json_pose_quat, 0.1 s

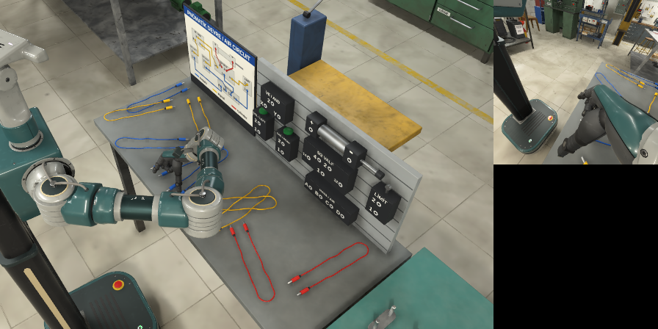R 380 -29 134, -43 -11 -90, -26 97 0, 72, tips 15 -12 123, 15 106 124, 6 44 75, -10 41 66, -21 39 60. Base. Camera 67 -980 1277, 37 56 -74, 84 -54 0
{"arm": {"position": [0.380, -0.029, 0.134], "rotation": [0.224, 0.126, -0.966, 0.027], "gripper": 0.072, "thumb": [0.015, -0.012, 0.123], "index": [0.015, 0.106, 0.124], "middle": [0.006, 0.044, 0.075], "ring": [-0.010, 0.041, 0.066], "little": [-0.021, 0.039, 0.060]}, "base": [0.000, 0.000, 0.000]}

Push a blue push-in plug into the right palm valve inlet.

{"arm": {"rotation": [0.223, 0.126, -0.966, 0.027], "gripper": 0.071, "index": [0.016, 0.106, 0.124], "middle": [0.006, 0.043, 0.075]}, "base": [0.033, -0.003, 0.053]}
